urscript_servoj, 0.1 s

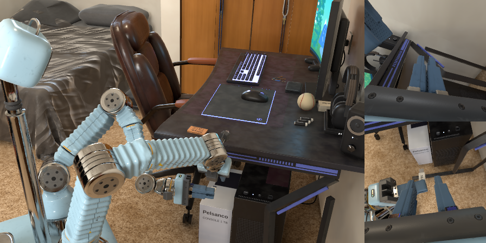R joints -35 3 -33 104 12 51 126, 515 -185 736, 40 46 -80, 73 -68 -3, 34. L joints -10 46 34 128 4 -66 59, 510 -161 648, 79 -61 -2, -12 -12 -99, 7. Torso joints 197. Camera -54 -1049 1473, 40 79 -47, 89 -45 0
servoj([-0.6084, 0.0458, -0.5795, 1.8076, 0.2162, 0.8864, 2.1915]) # right
rq_move(163) # right
servoj([-0.1700, 0.7994, 0.5849, 2.2359, 0.0780, -1.1560, 1.0233]) # left
rq_move(236) # left
set_torso([0.197])

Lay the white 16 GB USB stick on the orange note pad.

servoj([-0.6399, 0.0561, -0.5648, 1.8131, 0.1273, 0.8543, 2.3029]) # right
servoj([-0.2569, 0.7557, 0.5744, 2.1988, 0.1688, -1.1319, 0.9048]) # left
rq_move(254) # left
